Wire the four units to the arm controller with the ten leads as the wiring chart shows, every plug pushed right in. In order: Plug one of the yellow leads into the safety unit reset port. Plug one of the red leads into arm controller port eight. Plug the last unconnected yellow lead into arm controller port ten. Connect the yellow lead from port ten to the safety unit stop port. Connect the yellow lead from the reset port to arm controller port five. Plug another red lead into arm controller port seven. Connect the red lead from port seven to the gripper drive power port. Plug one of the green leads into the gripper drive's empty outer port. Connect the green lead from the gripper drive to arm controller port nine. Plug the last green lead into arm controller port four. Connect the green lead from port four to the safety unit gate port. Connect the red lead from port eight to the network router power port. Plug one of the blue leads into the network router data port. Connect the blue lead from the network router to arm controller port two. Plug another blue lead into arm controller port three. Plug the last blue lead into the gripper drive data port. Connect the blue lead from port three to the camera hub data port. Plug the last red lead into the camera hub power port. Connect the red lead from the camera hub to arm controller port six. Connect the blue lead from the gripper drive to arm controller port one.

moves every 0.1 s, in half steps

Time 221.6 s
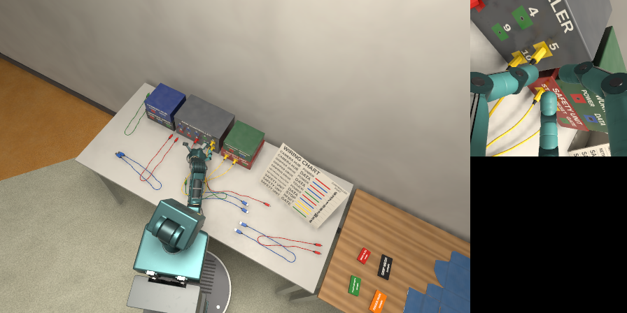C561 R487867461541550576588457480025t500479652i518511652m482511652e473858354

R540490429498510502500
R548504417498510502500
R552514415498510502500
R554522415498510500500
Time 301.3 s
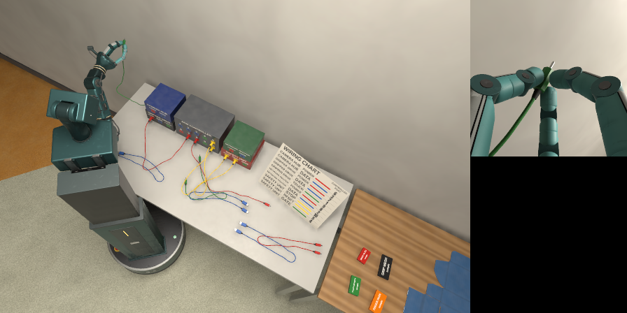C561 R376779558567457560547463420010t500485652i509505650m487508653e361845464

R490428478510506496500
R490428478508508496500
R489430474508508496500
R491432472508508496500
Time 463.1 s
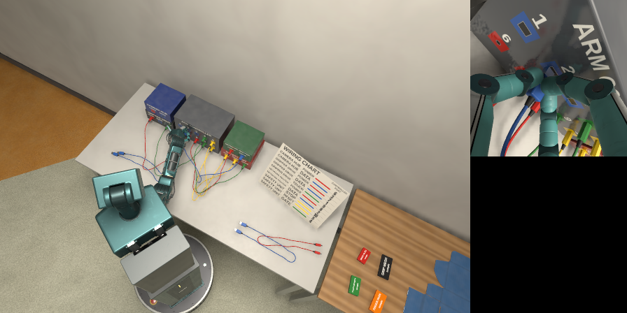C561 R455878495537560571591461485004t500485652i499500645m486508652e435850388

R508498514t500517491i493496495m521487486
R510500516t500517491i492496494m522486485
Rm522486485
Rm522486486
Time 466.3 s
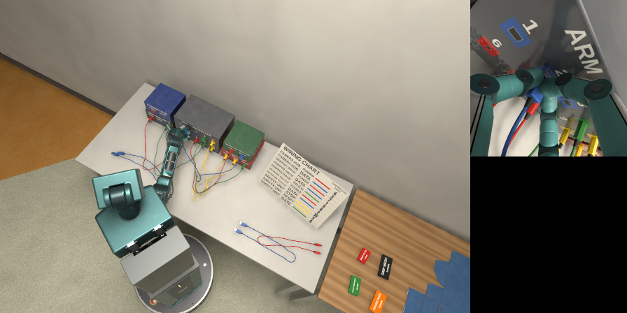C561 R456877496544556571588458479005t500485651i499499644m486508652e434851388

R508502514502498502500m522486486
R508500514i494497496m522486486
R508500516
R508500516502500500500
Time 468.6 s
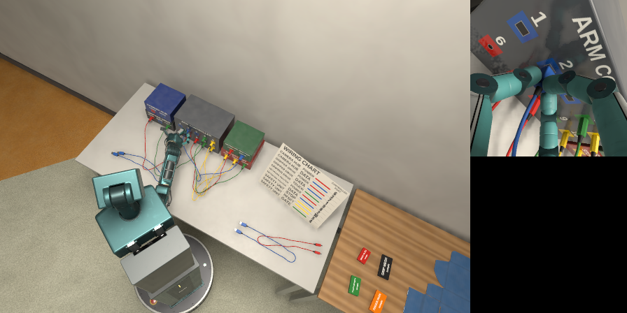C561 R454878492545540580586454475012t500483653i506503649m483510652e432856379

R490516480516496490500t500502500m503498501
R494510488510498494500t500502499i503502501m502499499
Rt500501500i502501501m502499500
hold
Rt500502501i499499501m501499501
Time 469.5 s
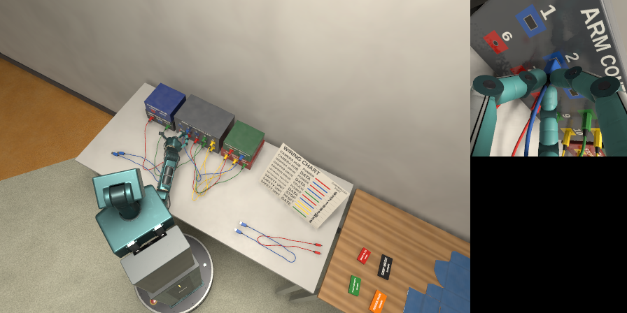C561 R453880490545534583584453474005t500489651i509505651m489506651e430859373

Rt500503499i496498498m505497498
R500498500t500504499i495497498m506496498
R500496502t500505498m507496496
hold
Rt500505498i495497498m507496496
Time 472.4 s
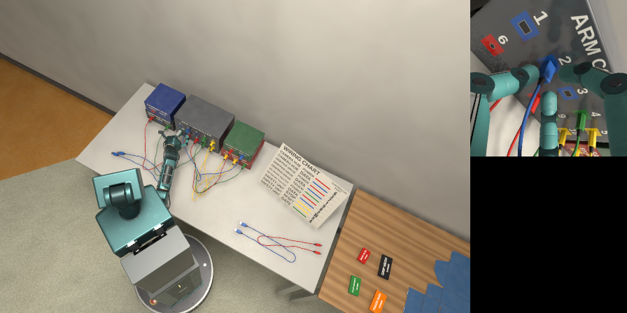C561 R452876490544537582585453475025t500480652i518510652m482511652e430859374

R487468474484500508500
R488472478484500508500
R492478484488500506500
R494484490492500504500
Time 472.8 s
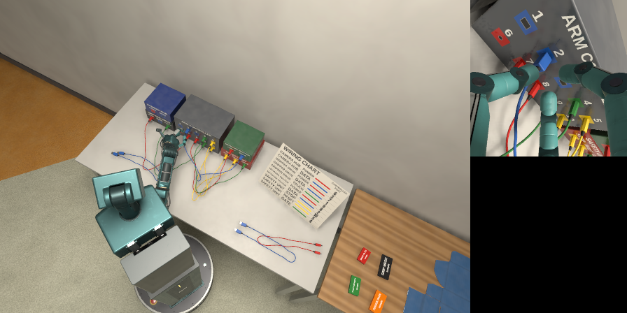C561 R449870485542548577588456480025t500479652i518510652m482511652e430858375

R498492494
hold
hold
hold
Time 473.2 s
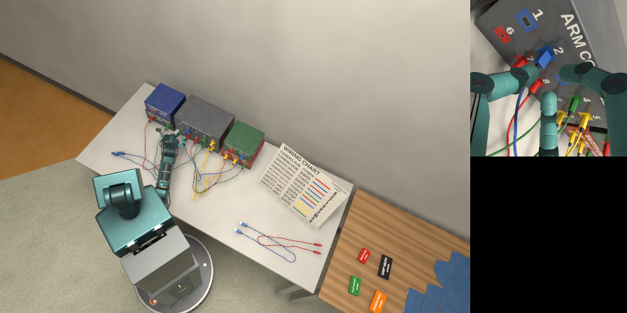C561 R449870484541550576588457481025t500479652i518510652m482511652e431858376

R500494494496496494500t500499500i501500500
R502486486494492488500
R505484468492486482500
R509488448489482476500
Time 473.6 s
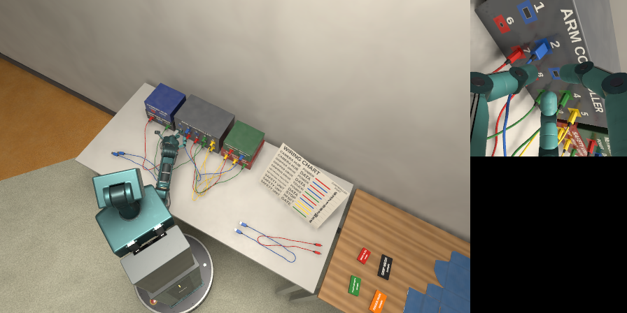C561 R450867479540549577584447490026t500479652i519511652m482511652e431858375

R511492434489480474500
R512494428489480472500
R514496424487480470500
R514498424487480470500
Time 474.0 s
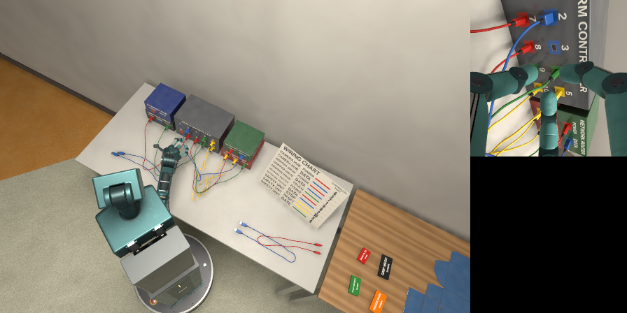C561 R453866463538547580571430508026t500479652i519511652m482511652e430862366

R514498424487480472500
R514498424487482472500
R514498428487482472500
R513498434489484476500
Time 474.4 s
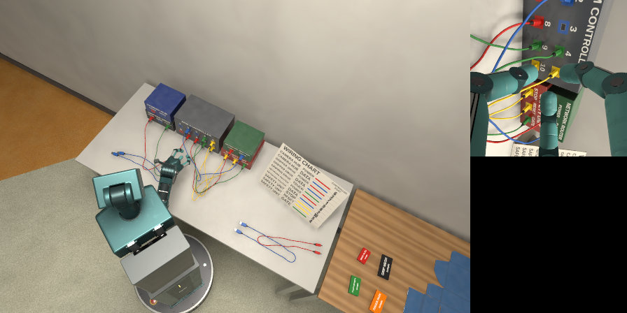C561 R455865449536547581556420522026t500479652i519511652m482511652e429864356

R509498448492488482500
R505498466494492486500
R504500484496496492500
hold
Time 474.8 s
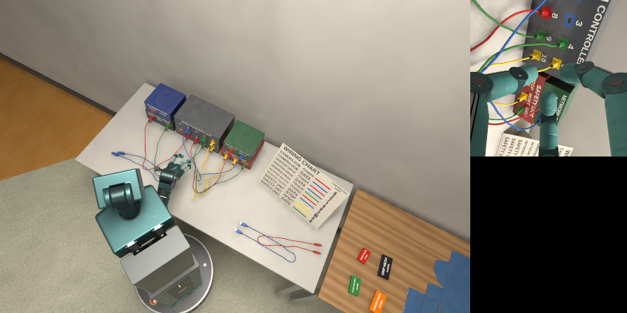C561 R457865440535547581545416529026t500479652i519511652m482511652e428865351

hold
R500500500
hold
R500492500e500492500
R500478500e500478500
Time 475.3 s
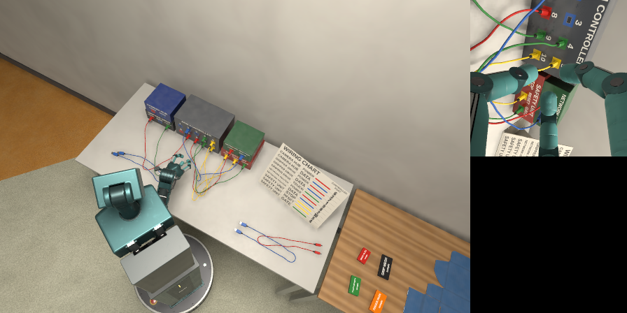C561 R457863440535547581545416529026t500479652i519511652m482511652e428864351

R500462500e500464502
R500450500e502458506
R500450500e502458506
R500456500e500458502
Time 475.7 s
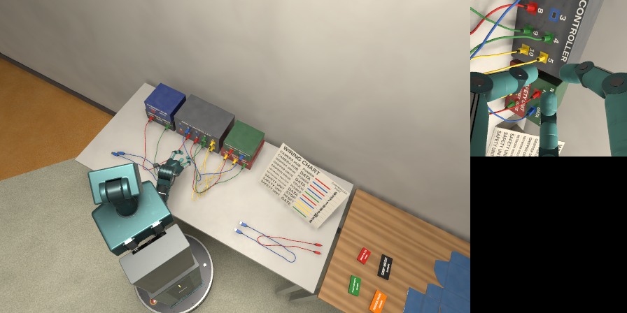C561 R457853440535547581545416529026t500479652i519511652m482511652e428856352

R500458500e500458500
R500458500e500458500
R500458500e500458500
R500460500e500458500
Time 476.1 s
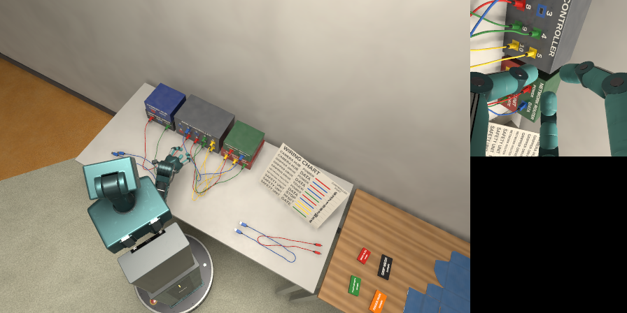C561 R457844440535547581545416529026t500479652i519511652m482511652e428847352

R500460500e500458498
R500468500e498460492
R500480500e496470490
hold
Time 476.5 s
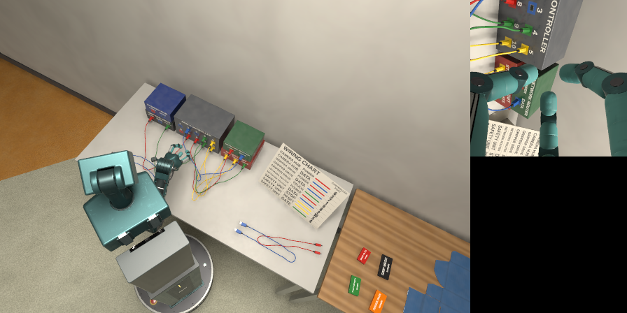C561 R457838441535547581545416529026t500479652i519511652m482511652e428839351

hold
hold
hold
hold
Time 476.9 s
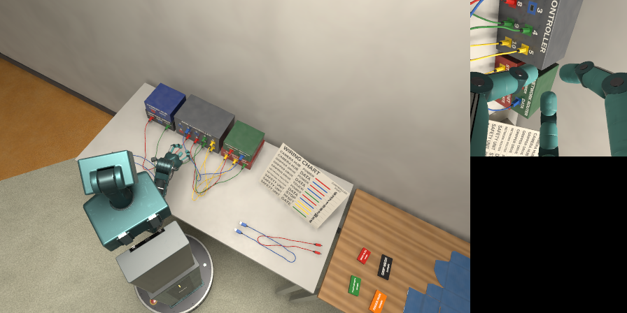C561 R457838441535547581545416529026t500479652i519511652m482511652e428838351

B498500497
B491500488
B482500473
B473501458
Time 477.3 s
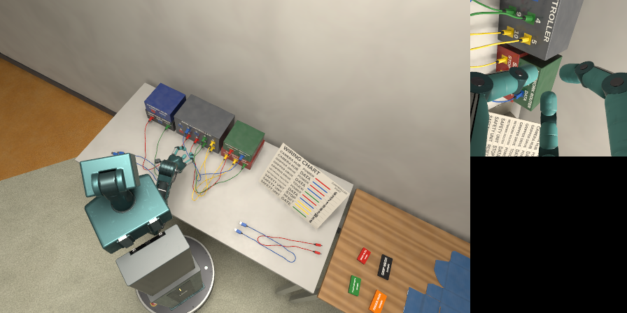C561 R462838438538547580546416528026t500479652i519511652m482511652e431838348

R508498492 B464502445
B457503437
B452503431
R500498498 B449504426
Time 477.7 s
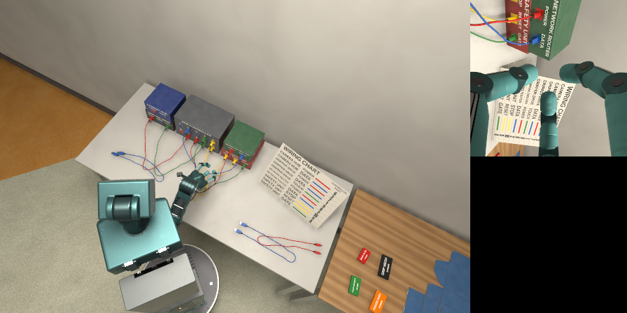C561 R491838415551547572550416519026t500479652i519511652m482511652e444838333

B448504423
B448504424
B450504429
B454504435
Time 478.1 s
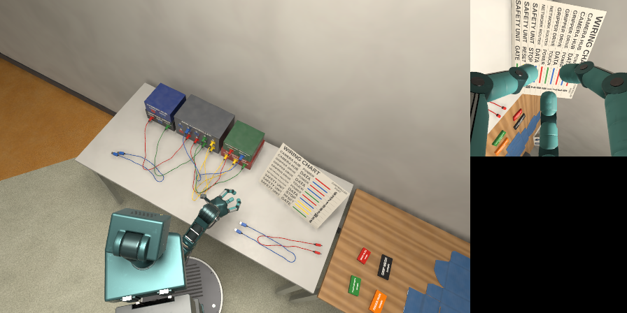C561 R522838380566547559553416507026t500479652i519511652m482511652e457838312

B460503444
R496500504 B467502455
B476502467
B485501480
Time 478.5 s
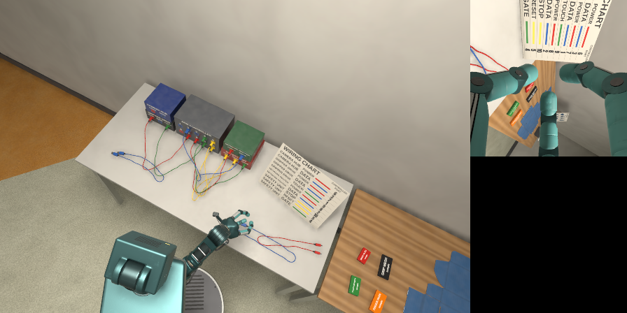C561 R537838353574547548554416499026t500479652i519511652m482511652e463838296

R498502508 B495501492
B505501495
B516501489
R498502506 B526501480
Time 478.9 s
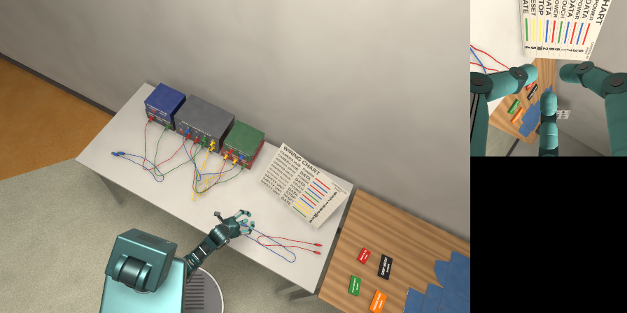C561 R538838355575547547554416498026t500479652i519511652m482511652e463838297

R500502506 B535500470
B543499462
B551499457
R502502502 B557498454
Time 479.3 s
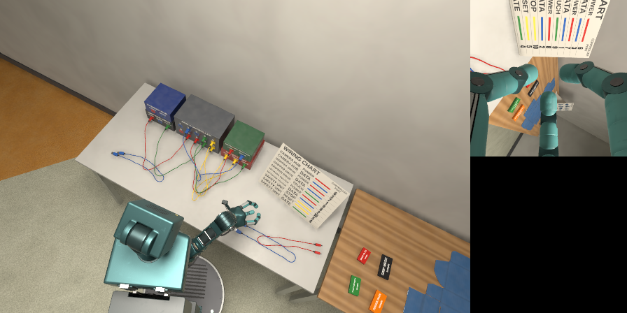C561 R547838366580547538553416492026t500479652i519511652m482511652e466838314

B562498450
B566497448
R502500502 B568497446
B569496445
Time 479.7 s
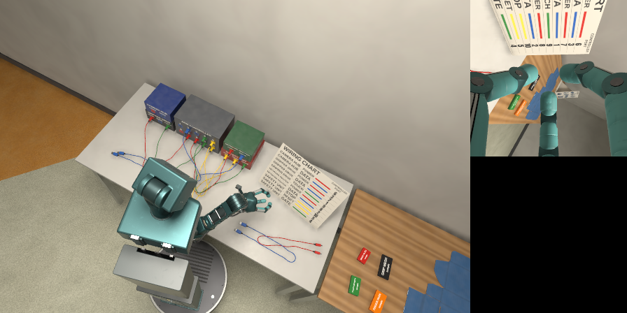C561 R562838380585547526551416485026t500479652i519511652m482511652e474838340

B567496446
B565496449
B561497454
B555497459
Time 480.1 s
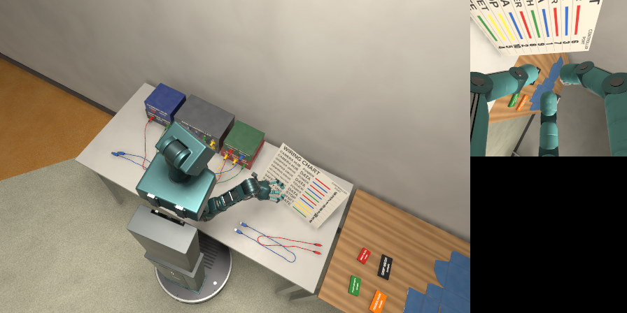C561 R577838390587547514549416478026t500479652i519511652m482511652e486838365

B548497464
B540498471
B531498480
R498498496 B522499486
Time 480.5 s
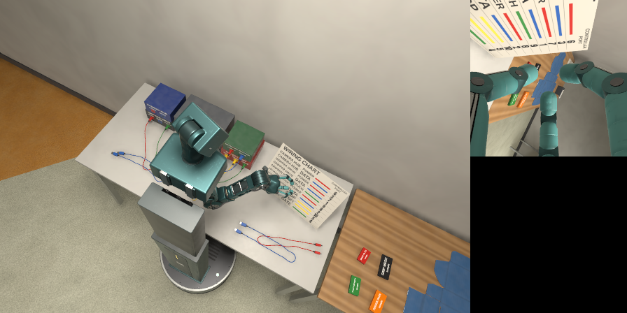C561 R590838396588547505547416473026t500479652i519511652m482511652e496838379

R496498498 B512499494
hold
hold
hold
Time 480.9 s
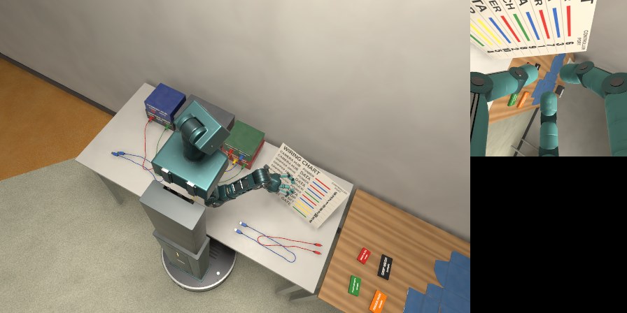C561 R590838397588547505546416473026t500479652i519511652m482511652e497838382

hold
hold
hold
R498496496500494496500 B500500500
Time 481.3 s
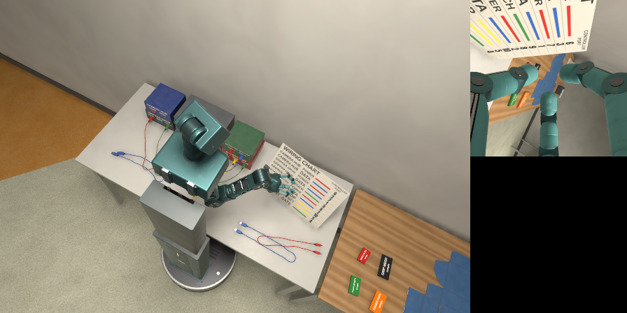C561 R590838397588547506546416473026t500479652i519511652m482511652e497838382

R496494490500488492500
R494504482498480492500
R493516476496472492500
R491534470496466494500
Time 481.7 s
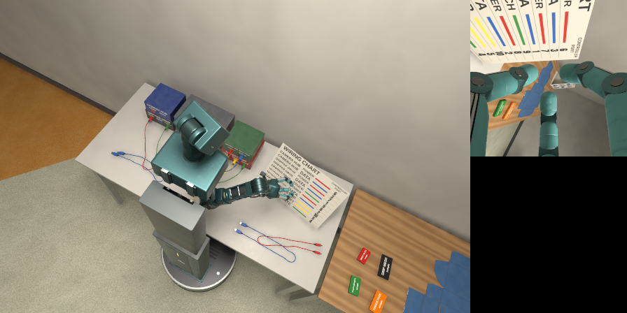C561 R589840393589541520545412483026t500479652i519511652m482511652e493839380

R493550466496464498500
R495560464494464500500
R495566464494462502500
R493568462494462504500
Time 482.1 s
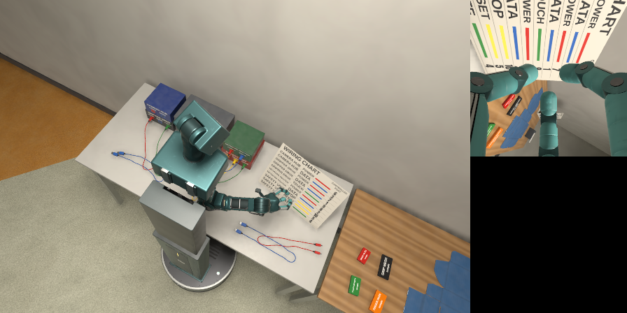C561 R587853386579543543548412499026t500479652i519511652m482511652e491839379

R493566462494464504500
R493564464494464506500
R493564462492464506500
R491560462492464506500
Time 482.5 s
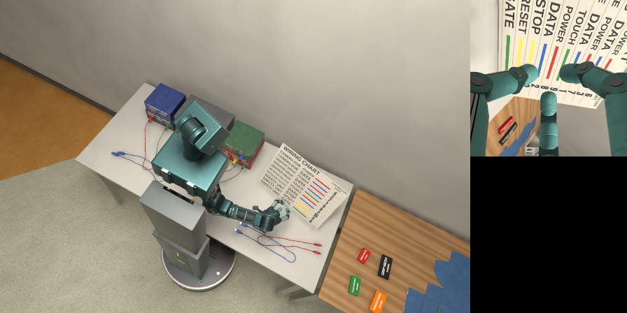C561 R585868378563548561549414516026t500478652i519511652m482511652e498838375

R491556462494464508500
R489552462494464510500
R487548464494464512500
R485542464492466512500
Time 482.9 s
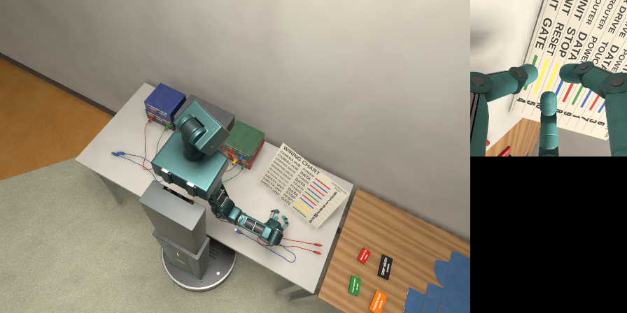C561 R582879370541554574549419532026t500478652i519511652m482511652e508835367

R485538464492466514500
R483532466494466514500
R481526468494466516500
R477520470492466518500
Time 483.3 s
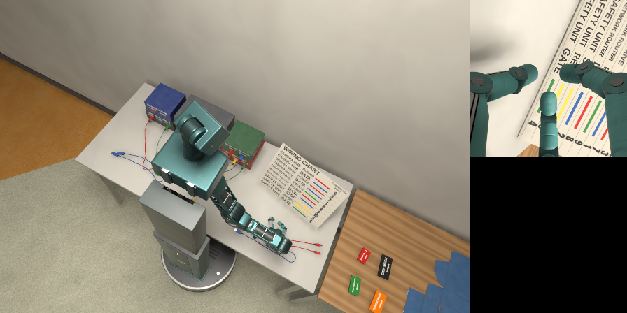C561 R577886363515560579547425548026t500478652i519511652m482511652e520830360

R475514473492468518500
R473508475492468518500
R471506475492468518500
R469502477492468520500
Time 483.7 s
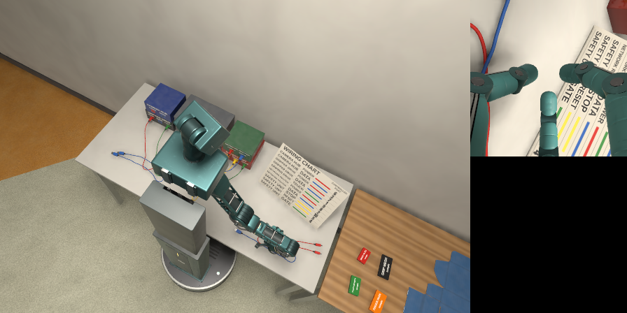C561 R570888357487563576543434562026t500478652i519511652m482511652e529824356

R468500479490468520500
R466500479490470520500
R464500481490470520500
R462502485490468518500
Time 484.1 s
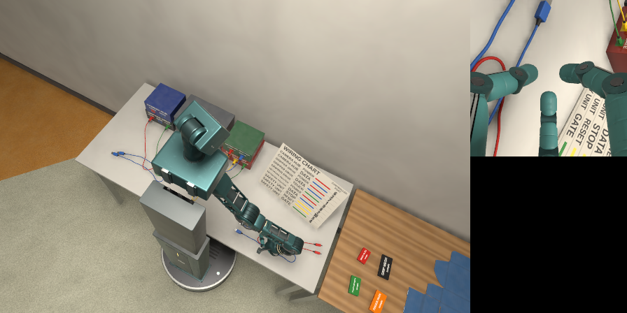C561 R563888353464564568538444574026t500478652i519511652m482511652e535820355

R460504487490468518500
R458510491490468518500
R456516493490470518500
R460520499490472516500
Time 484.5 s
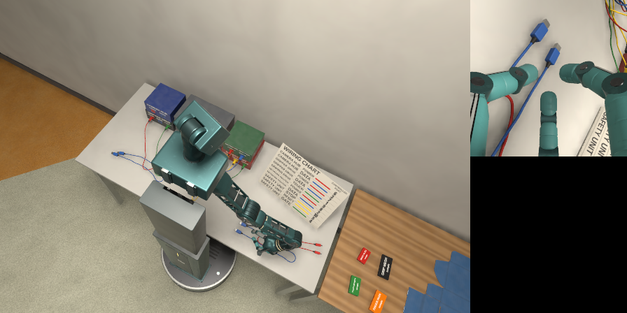C561 R552890350439561550524455586026t500478652i519511652m482511652e536820359

R466522503492474514500
R474520505494480510500
R484516504496488506500
R492510504498494502500
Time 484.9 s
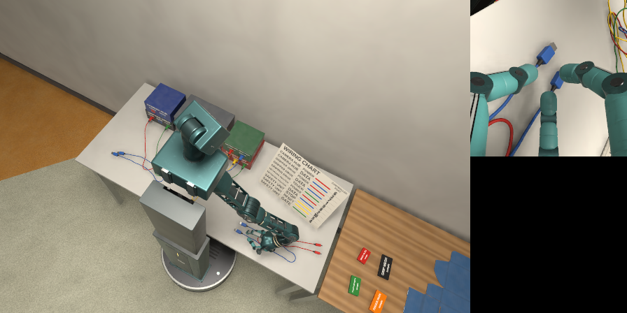C561 R547894350429558539516459590026t500478652i519511652m482511652e536821363

hold
hold
hold
R482508508
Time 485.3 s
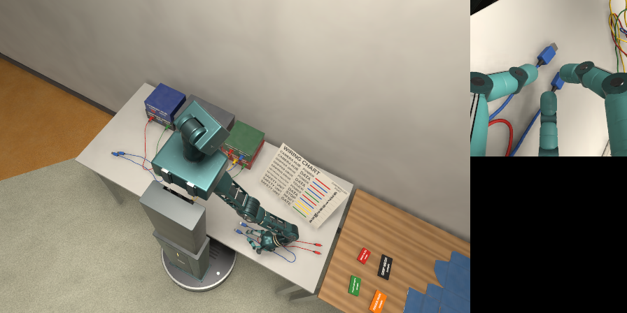C561 R546895351429559539515459590026t500478652i519511652m482511652e536821363

R464516519
R455520525
R455520525
R464522519
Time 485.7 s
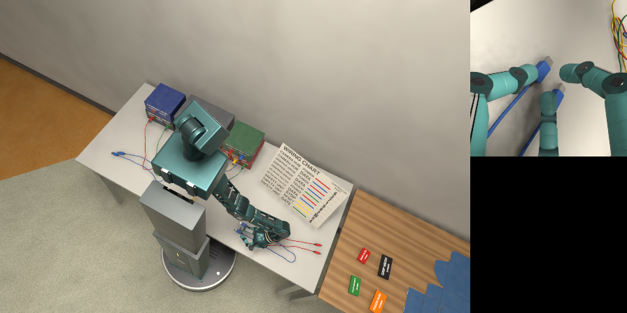C561 R537899356429559538515460590026t500478652i519511652m482511652e525829367

R480522512
R490522506
R492522504
R496514502498500500500
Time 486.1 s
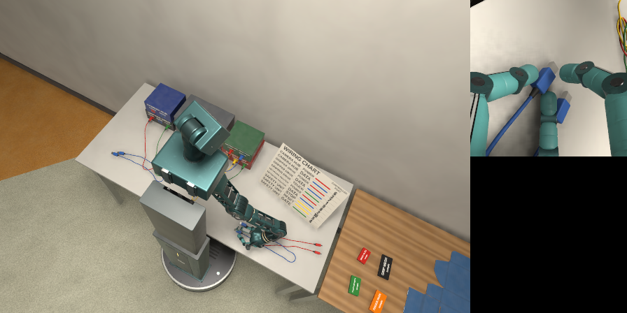C561 R535903357429558539516460590025t500480652i519511652m482510652e524830368

hold
Rt500498501m499501501
hold
Rt500501501i498499500m501500501
Rt500503501i496498500m503498501
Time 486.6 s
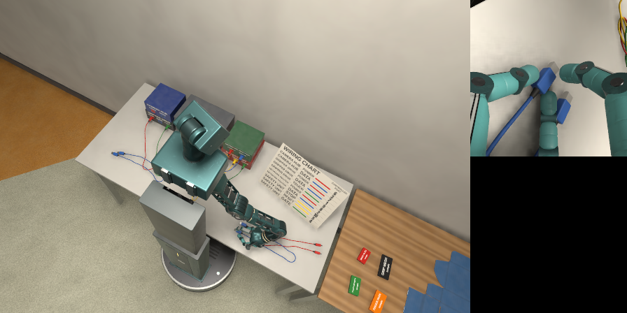C561 R535903357429559538515460590024t500480652i519511652m482510652e524829368

Rt500504500
R498506502t500504500i496498500m504498500
R498506502t500501500i499500500m501499500
R498508500t500505498i494497497m506496497
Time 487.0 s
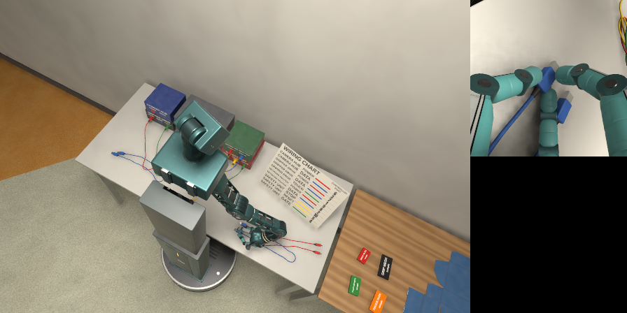C561 R535904357429559538515460590017t500484652i515508652m485509653e524829368

Rt500509496i490494494m512493494
R498508502t500511494i487492492m515492491
Rm514492492
Rt500511495i495497497m514492492
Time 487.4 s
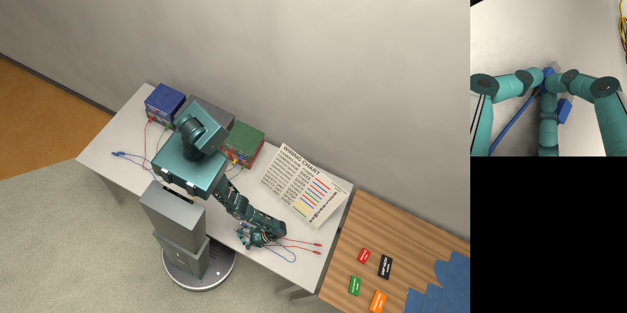C561 R535904357429559538515460590006t500485651i503502645m486508651e525829368

R500504500i499499500
R500494500
R502482500
R504474498t500509496i501501501m512493494
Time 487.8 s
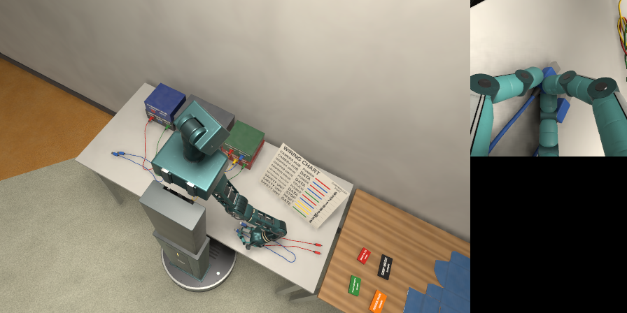C561 R535902357429559538515460590006t500485652i502501645m486508652e523830369

R504472498t500507497i503502502m509494496
R502474498
R502476498t500505498i506504503m506496497
R502486500i505503503
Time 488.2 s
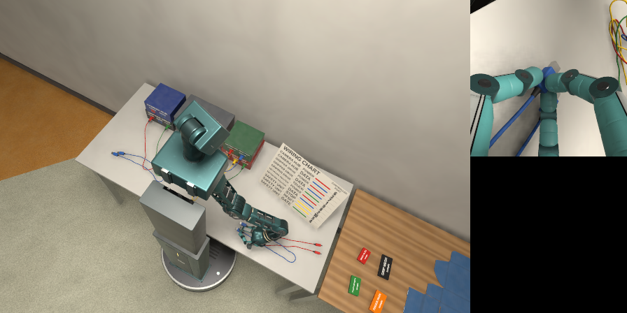C561 R536897356429559538515460591009t500484652i505503647m486508652e521831369

Rt500505498
R500500500
hold
R500500500502500500500
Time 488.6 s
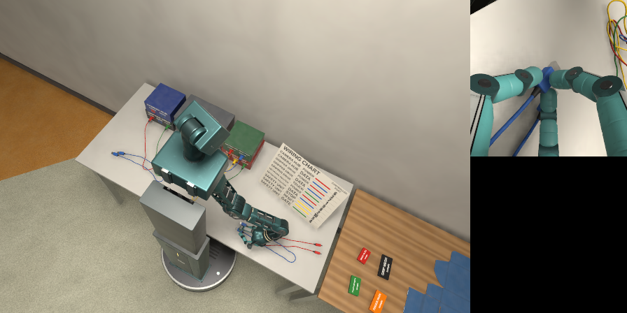C561 R536896356429559538515460590012t500484652i509505649m486508652e521831369

R504498500504502500500t500504498m506496497
R508498502508504502500m505497497
R510496502512508502500i501501500
R512494504516510502500m505497498
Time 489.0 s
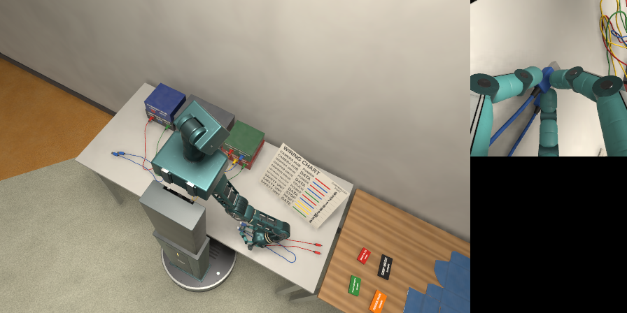C561 R538895357430555545519454587012t500484652i509505650m486508652e524829367

R516492506520514502500m505497498
R518488508526520501500
R518484512528524499500i501500501
R518484514528524495500
